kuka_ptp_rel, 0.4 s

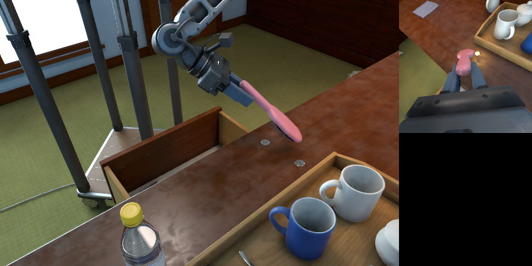R joints 52 109 118 92 102 103 -141, 493 -572 171, 77 5 -63, 5 -100 -2, 28. Torso joints 267. Camera 499 -1215 580, -15 76 -63, 99 15 -5

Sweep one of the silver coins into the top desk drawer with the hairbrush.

PTP_REL {A1 -0.77, A2 -0.21, A3 0.38, A4 -1.36, A5 0.81, A6 -0.96, A7 1.08}
GRIP(0.4)
